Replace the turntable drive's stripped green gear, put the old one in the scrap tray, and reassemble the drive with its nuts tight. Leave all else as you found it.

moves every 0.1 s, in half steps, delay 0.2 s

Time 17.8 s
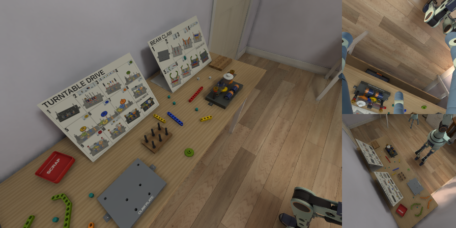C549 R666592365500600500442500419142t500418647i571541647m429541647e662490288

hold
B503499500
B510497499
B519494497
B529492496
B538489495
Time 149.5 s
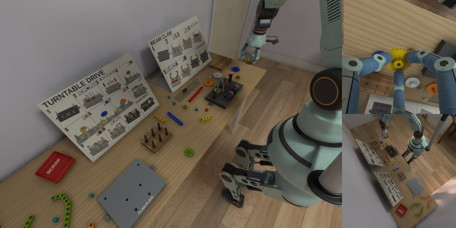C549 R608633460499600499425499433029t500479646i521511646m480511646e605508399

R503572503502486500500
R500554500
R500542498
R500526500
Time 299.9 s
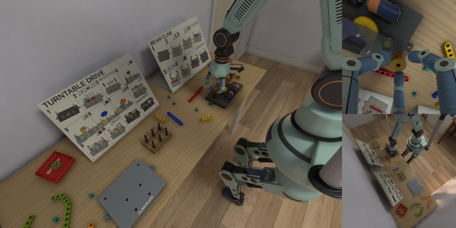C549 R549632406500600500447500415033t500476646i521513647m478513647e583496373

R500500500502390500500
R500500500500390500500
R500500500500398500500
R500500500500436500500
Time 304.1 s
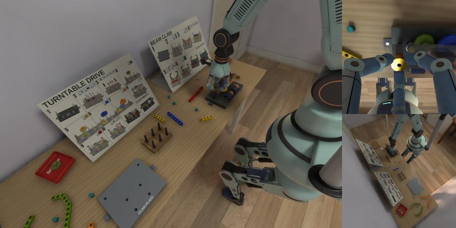C549 R550633406500600500599500516020t500482645i516509646m485509645e583497373

R500500498500602500500
R500498498500564500500
R500498500500522500500
R500498500500504500500
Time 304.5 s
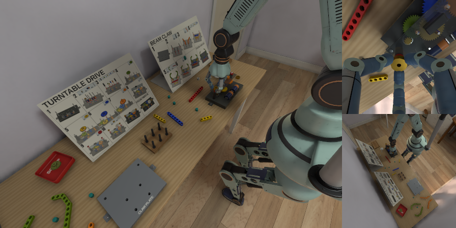C549 R550633406500600500587500450020t500482645i516509645m485509645e583496373

Rt500506498i489497496m509494496
Rt500503499i493498498m505496498
R500498500500498500500t500501499i498499499m502499499
R500500498500496500500t500499500i501500500m499501500
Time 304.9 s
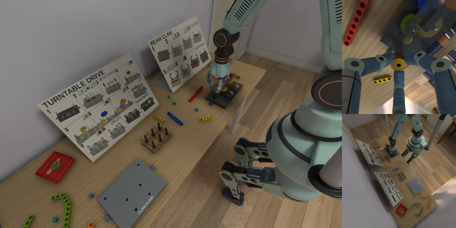C549 R550633406500600500586500448021t500481645i516509646m484509645e583496373

R500500498500494500500t500498500i502501500m498501500
R500500500500486500500
R500500500500452500500
R500500500500414500500i500500499
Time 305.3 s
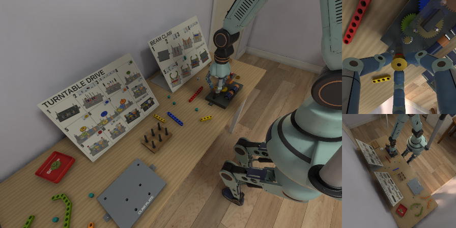C549 R550632406500600500589500454025t500479646i518510646m482510645e583496373

R500500500500394500500
R500500500500392500500
R500500500500390500500
R500500500500390500500
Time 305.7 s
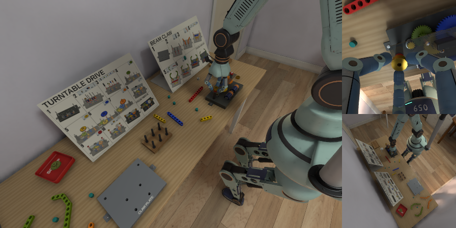C549 R550632406500600500597500524026t500479646i518510645m482510645e583496373

R500500500500392500500
R500500500500392500500
R500500500500390500500
R500500500500390500500
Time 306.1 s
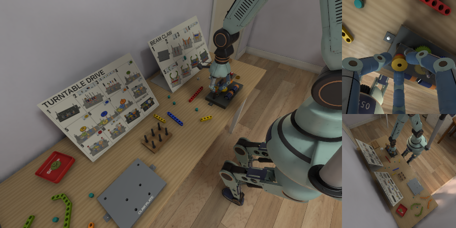C549 R550632406500600500549500587026t500479646i518510645m482510645e583496373

R500500500500390500500
R500500500500392500500
R500500500500390500500
R498500500500390500500
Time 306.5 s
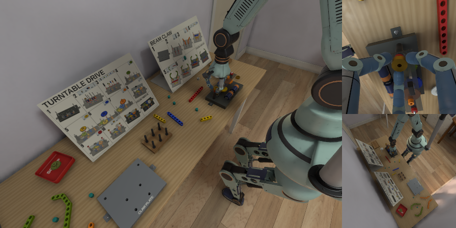C549 R550632406500600500459500591026t500479646i518510645m482510646e583496373

R498500500500392500500
R500500500500390500500m501500499
R500500500500390500500
R500500500500392500500
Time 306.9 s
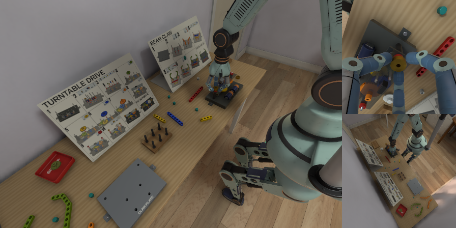C549 R549632406500600500409500542026t500479646i518510645m482510645e583497373

R500500500500390500500
R500500500502392500500
R500500500502390500500
R500500500500390500500
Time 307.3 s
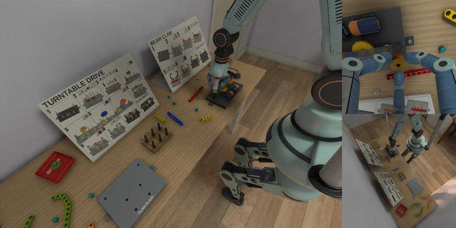C549 R549633406500600500407500462026t500479646i518510645m482510645e583497373

R500500500500390500500
R500500500500390500500
R500498500500392500500t500499500i501501501m499501501
R500498500500390500500
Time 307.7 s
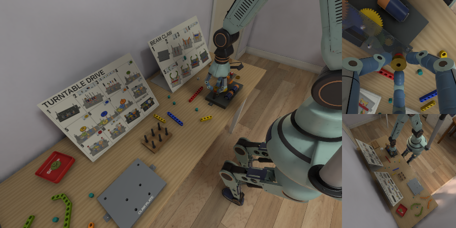C549 R549632406500600500465500406026t500479646i518510645m482510645e583497373

R500500500500390500500
R500500500500400500500t500499501i501501501m498501501
R500500500500438500500t500498501i502501500m498501501
R500500500500476500500m498501501
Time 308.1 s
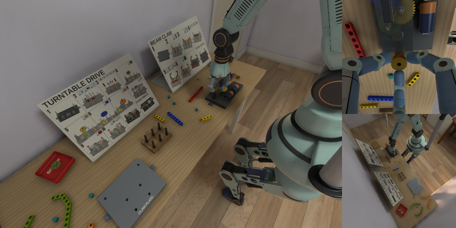C549 R549632406500600500548499412029t500477646i520511647m481511646e583497373

hold
hold
R500500500500504502500t500506500i495497500m505497500
R500500500500506502500t500503500i499499500m501499500
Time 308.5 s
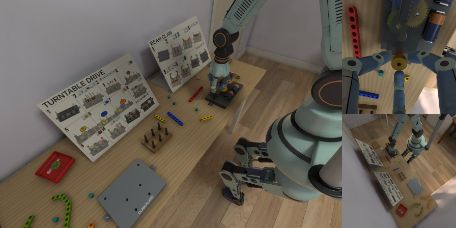C549 R549632406500600499552499415032t500476647i521512646m480512646e583497373

R500500500500506500500t500505498i494497498m506496497
R500500500500506500500t500505500i496498500m504497500
R500500500500506500500m503498501
R500500500500512500500t500500499i499499500m499500500
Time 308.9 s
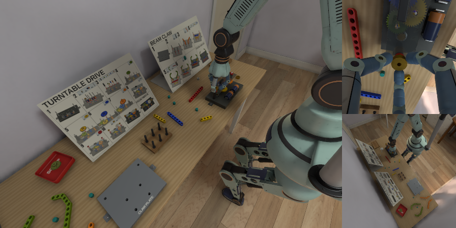C549 R549632406500600500549500413023t500481646i518510646m484509645e583496373

R500502500500548500500t500504497i494496496m506497496
R500502500500588500500t500508495i488494493m511494493
R500500500500606498500t500510496m511493494
R500500500500610498500t500509496i488495494
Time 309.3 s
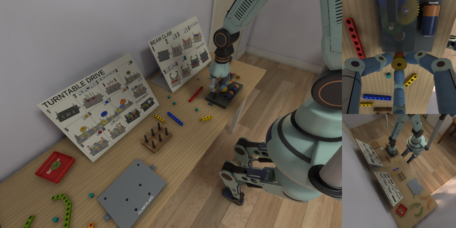C549 R549633406499600500515500401021t500481646i517509646m485509645e583496373

R500498500500608500500
R501498498500608500500
R500500498500610500500
R500500498500608500500
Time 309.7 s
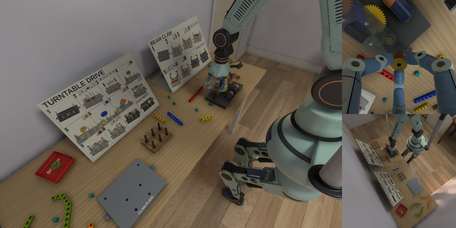C549 R549633406500600500438500422020t500482646i516509645m485509645e583497373

R500498498500608500500
R500498498498610500500
R500500500498610500500
R500500500500608500500
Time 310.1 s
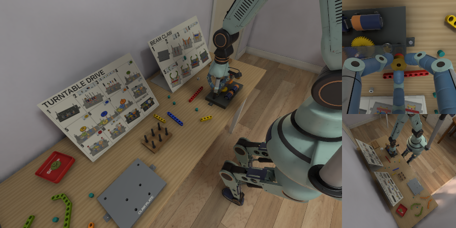C549 R549633406500600500400500492020t500481646i516509645m484508645e583497373

R500498498500610500500
R500498498500610500500
R500500498500610500500i490494495
R500500498500608502500
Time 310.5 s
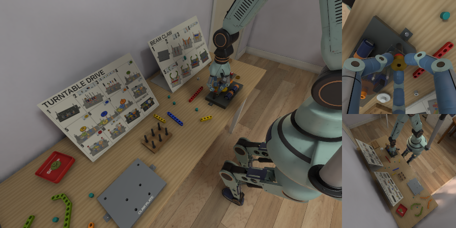C549 R550633406500600500427500568020t500482646i516509645m484509645e583497373

R500498498500610502500
R500498500500608500500
R498500500498608500500
R498500500500612500500
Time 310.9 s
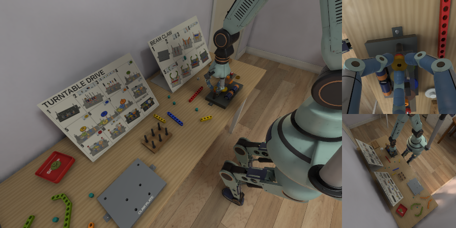C549 R550633406500600500498500600020t500482645i516509646m485509645e583497373

R500498500500612500500m511492494
R498498499500610500500
R500500500500610500500
R500500500500610500500
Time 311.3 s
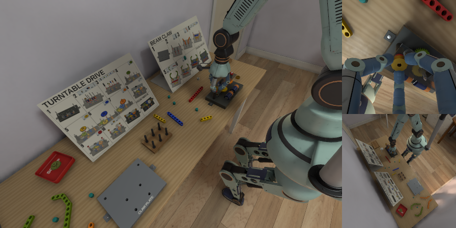C549 R550633406500600500573500569020t500482645i516509646m485509645e583497373

R500498500500608500500
R500498500500610500500
R500500500500608500500
R500500500500600500500
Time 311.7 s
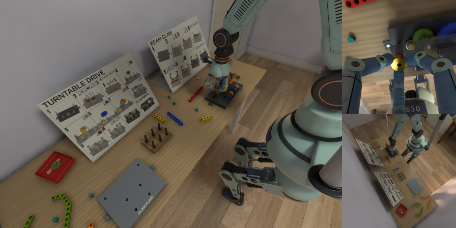C549 R550633406500600500600500493020t500482645i516509646m485509645e583497374

R500500500500562500500
R500498500500524500500
Rt500506497i491496496m509494495
Rt500505498i493497497m507495496
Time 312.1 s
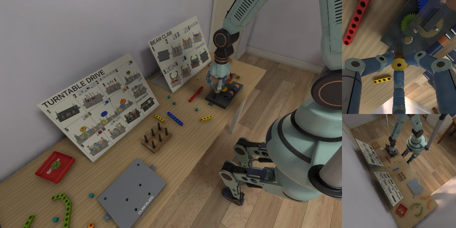C549 R549633406500600500585500447020t500482646i516509646m485509645e583497374

Rt500504499i495498498m505496498
R500500500500496500500t500502499i498499499m502499499
Rt500499500i501500500m499501500
R500500500500494500500t500497500i503501500m497502500
R500500500500488500500i502501500
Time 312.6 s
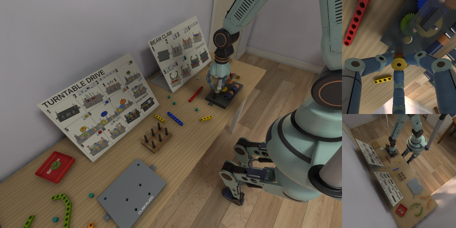C549 R550633406500600500586500449022t500481646i517510646m484509646e583497374

R500500500502452500500
R500500500502412500500t500499500i501501500m498501500
R500500500500394500500t500498500i501501500
R500500500500392500500i502501501m498501501
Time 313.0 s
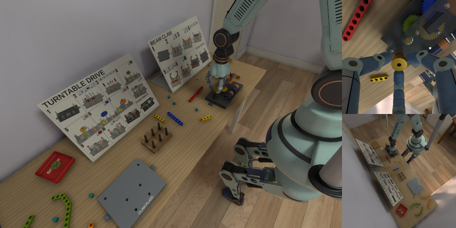C549 R549633406500600500596500472027t500478646i519511646m481511646e583497373

R500500500500390500500
R500500500500390500500m499501501
R500500500500390500500
R500500500500392500500t500499501
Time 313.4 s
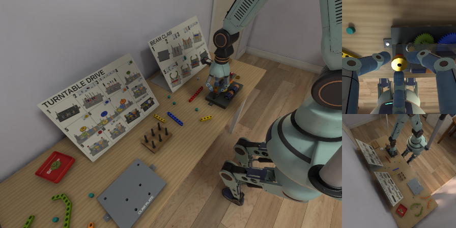C549 R549633406500600500586500551031t500476646i521512647m479512646e583497373

R500500500500390500500
R500500500500390500500
R500500500500390500500
R500500500500392500500
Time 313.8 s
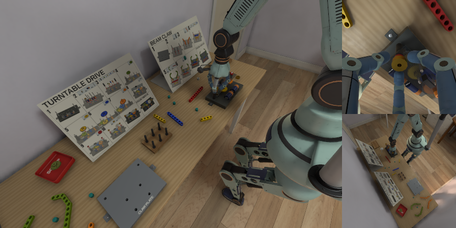C549 R549633406500600500520500598032t500475647i521512647m479512647e583497373

R500500500500392500500
R500500500500390500500
R500500500500392500500
R500500500500392500500
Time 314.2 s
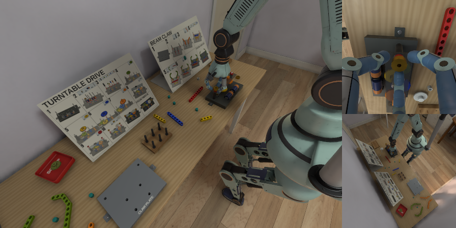C549 R549633406500600500442500581032t500475647i521512647m479512647e583497373

R500500500500392500500
R500500500502390500500
R500500500502390500500
R500500500500390500500
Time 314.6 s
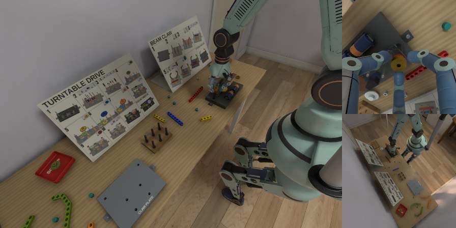C549 R550633406500600500400500503032t500475647i521512647m479512647e583497373

R500500500500392500500
R500500500500392500500
R500500500500392500500
R500500500502392500500
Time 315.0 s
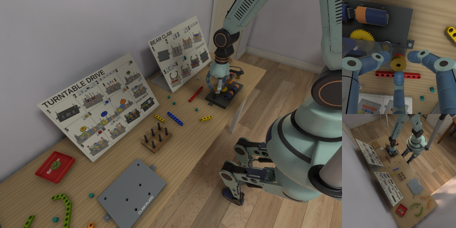C549 R549633406500600500430500428032t500475647i521512647m479512647e583497373

R500500500502392500500
R500500500500390500500
R500500500500392500500
R500500500500398500500
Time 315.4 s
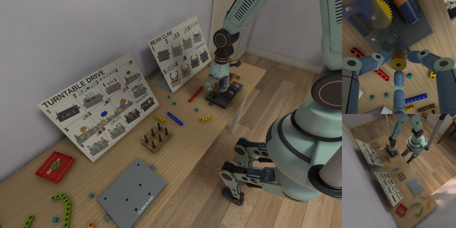C549 R549633406500600500494500400032t500475647i521512647m479512647e583497373

R500500500500436500500
R500500500500478500500
hold
hold
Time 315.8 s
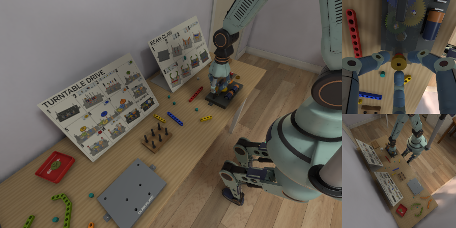C549 R549633406500600500551500414032t500475647i521512647m479512647e583497373

R500500500500502500500t500512500i490495500m509494500
R500500500500504500500t500505498i495497498m505497498
R500500500500506500500t500505500i496498500m504498500
R500500500500506500500t500504499i497498499m502499499
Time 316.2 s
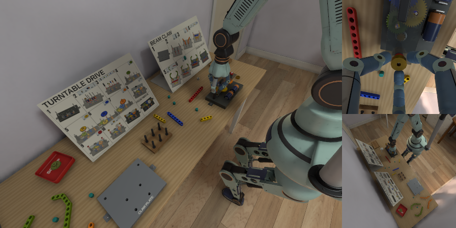C549 R549633406500600500550500413022t500481648i517510647m484509647e583497373

R500498500500506500500t500508498i492495497m507496498
R500500500500512500500t500512495i486492493m512492494
R500500500500548500500t500513493i484491491m514491492
R500500500500588500500t500513494
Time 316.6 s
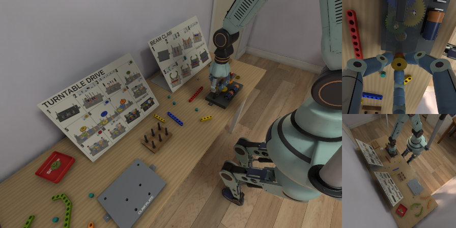C549 R549633406500600500544500410021t500482647i517509647m485509647e583497374

R500500500500604500500
R500498500500608500500i485492492
R500498500500610500500
R500500498500608500500
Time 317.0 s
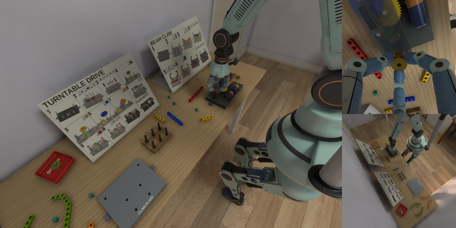C549 R549633406500600500464500407020t500482647i516509647m485509646e583497374

R500500498500608500500
R500498498498610500500
R500498498498608500500
R500500500500608500500
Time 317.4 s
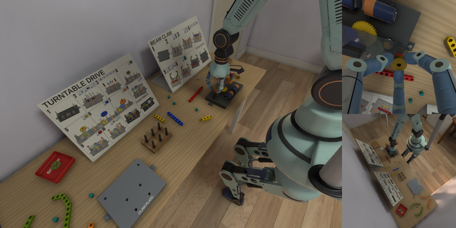C549 R549633406500600500412500453020t500482647i516508647m485509646e583497374

R500500498500608500500
R500498498500608500500
R500498498500610500500
R500500498500610500500
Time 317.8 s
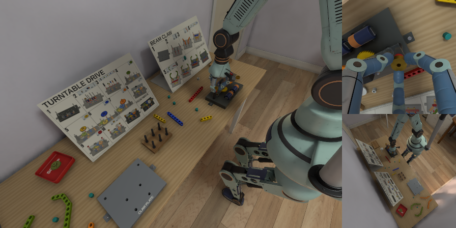C549 R550633406500600500405500532020t500482647i516509647m484509646e583497373

R500500500498610500500
R500498500499608502500
R498498499500610502500
R498498499500608500500
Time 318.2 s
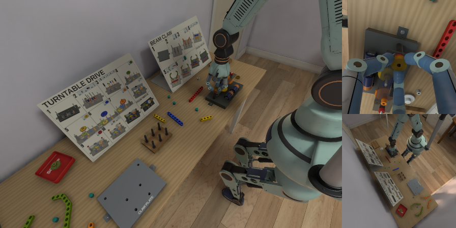C549 R550633406500600500469500595020t500482647i516509647m484509646e583497374

R498498500500608500500
R500500500500608500500
R500498500500608500500
R500498500500610500500
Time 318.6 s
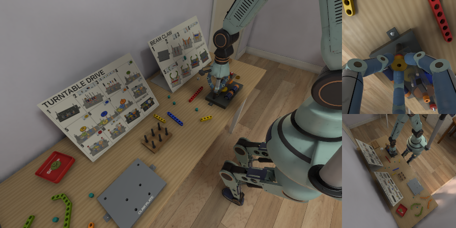C549 R550633406500600500548500588020t500483647i516509647m484509646e583497374

R498500500500610500500
R500498500500608500500
R500498500500610500500
R500500500500608500500
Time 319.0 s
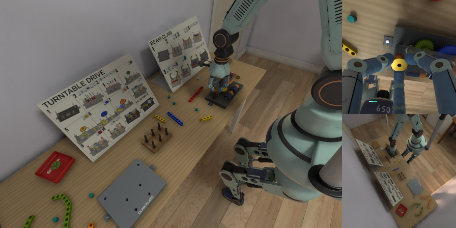C549 R549633406500600500597500525020t500483647i516509647m484509646e583497374

R500498500500610500500
R500498500500602500500i485493493
R500500500500564500500
R500498500500524500500
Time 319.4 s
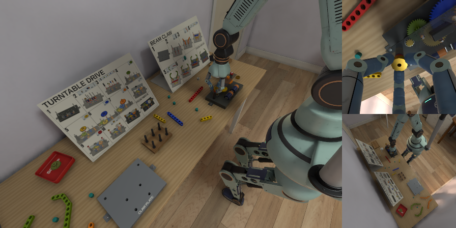C549 R549633406500600500588500452020t500483647i516510647m484509646e583497374

hold
hold
Rt500508496i489494494m510494495
hold
hold
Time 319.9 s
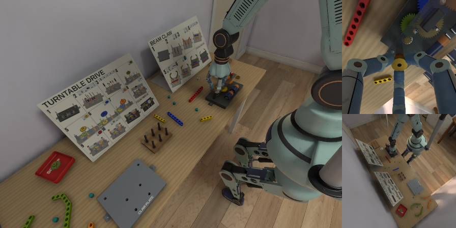C549 R549633406500600500585500448020t500482647i516510647m484509646e583497374

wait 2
R500498500500498500500t500504499i494497498m505497498
R500498500500496500500t500500501i499500500m501500500
R500498500500494500500t500498500i502501500m498501500
R500498500500488500500t500496499i504502499m497502499
R500498500500452500500t500494499i505502499m495503499
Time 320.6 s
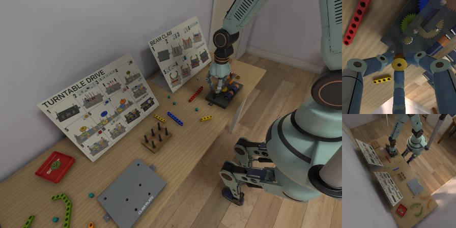C549 R549633406500600500587500450023t500481648i517511647m483510647e583497374

R500500500500412500500i504502500m496502500
R500500498500396500500t500498500i502501500
R500500498500390500500
R502500500500392500500
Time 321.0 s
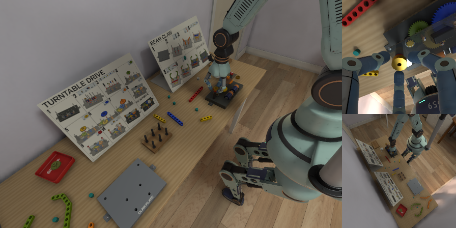C549 R549632406500600500599500513033t500475647i521512647m479512646e583497373

R502500501500390500500
R500500500500392500500
R498500500500392500500
R500500500500392500500
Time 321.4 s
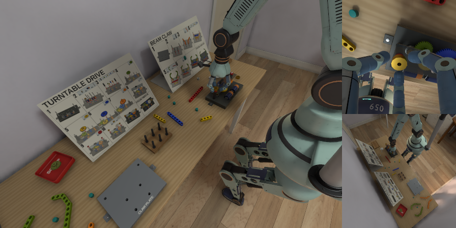C549 R550632406500600500565500576033t500476647i521512646m479512646e583497373

R500500500500392500500
R500500500500392500500
R500500500500392500500
R500500500500390500500
